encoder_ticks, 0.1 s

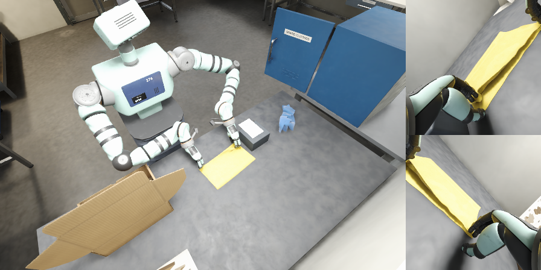R joints 61 13 -80 100 52 -117 136, 408 67 19, 11 0 -99, 99 -2 11, 24, tips 12 21 104, 18 58 105, 3 57 105. L joints 15 66 -37 125 38 -69 79, 417 287 19, 10 2 -99, -99 6 -10, 24, tips 12 -21 104, 17 -59 106, 3 -57 105. Torso joints 295. Base. Camera 884 -138 925, -54 28 -79, 54 84 -7
2742,2198,1143,3188,2644,715,3592,24,12,21,104,18,58,105,3,57,105,2219,2802,1625,3471,2476,1261,2944,24,12,-21,104,17,-59,106,3,-57,105,295,0,0,2048

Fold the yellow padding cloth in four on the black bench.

2732,2195,1143,3201,2647,693,3605,25,12,21,105,18,58,105,3,58,105,2201,2810,1630,3490,2468,1259,2954,26,12,-20,104,17,-59,106,3,-58,105,295,0,0,2048
